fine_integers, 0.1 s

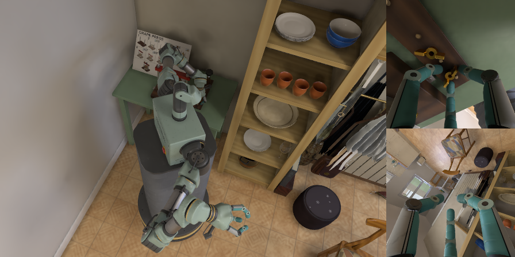R 86 -540 621, 78 -27 -56, 26 96 -11, 30, tips 0 -23 147, 20 11 147, -20 11 147. L 328 455 27, 0 0 -100, 66 -75 1, 37, tips 0 26 147, 23 -13 146, -23 -13 147. Base. Camera -256 -749 1713, 23 50 -84, 94 -34 6
8627,-53998,62150,2180,21634,-2691,3008,0,-2335,14678,1987,1133,14675,-1988,1137,14673,32768,45502,2702,29346,11063,5,3653,0,2643,14696,2270,-1330,14642,-2253,-1309,14672,0,0,0

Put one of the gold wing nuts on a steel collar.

8617,-53980,62159,2184,21619,-2686,3022,0,-2321,14675,1978,1193,14701,-1979,1194,14700,32750,45511,2688,29345,11066,9,2576,0,2053,14696,1872,-1131,14642,-1760,-1015,14675,5,4,-1
